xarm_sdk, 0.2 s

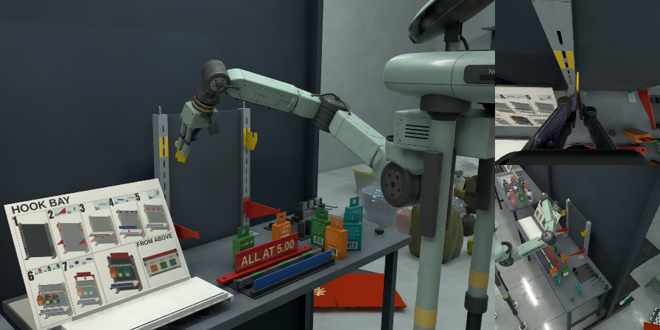R 818 226 350, 57 1 -82, 1 -100 0, 3. Base. Camera -328 1067 575, 71 -68 -19, -69 -72 0
arm.set_servo_cartesian([818.3, 226.0, 349.7, 179.9, -34.7, 0.8])
arm.set_gripper_position(18)
base.move(0.0, 0.0, 0.0)

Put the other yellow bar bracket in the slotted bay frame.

arm.set_servo_cartesian([829.1, 247.6, 358.7, 180.0, -35.2, 0.9])
arm.set_gripper_position(0)
base.move(0.0, -0.1, 0.0)
